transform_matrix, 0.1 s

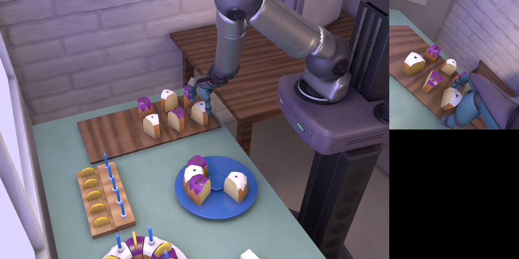R 326 -259 107, 0 0 -100, 27 -96 0, 74, tips 15 2 125, 24 91 125, 6 92 125, -10 41 66, -21 39 60. Base. Camera 658 795 945, -21 -73 -65, -96 29 0
matrix: 0.964 0.266 0.003 0.326 0.266 -0.964 0.001 -0.259 0.003 0.000 -1.000 0.107; gripper: 0.074; thumb: 0.015 0.002 0.125; index: 0.024 0.091 0.125; middle: 0.006 0.092 0.125; ring: -0.010 0.041 0.066; little: -0.021 0.039 0.060
base: 0.000 0.000 0.000

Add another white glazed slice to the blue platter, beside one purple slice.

matrix: 0.977 0.212 0.001 0.314 0.212 -0.977 -0.003 -0.292 0.000 0.004 -1.000 0.102; gripper: 0.075; index: 0.024 0.092 0.125; ring: -0.010 0.040 0.065; little: -0.021 0.039 0.059
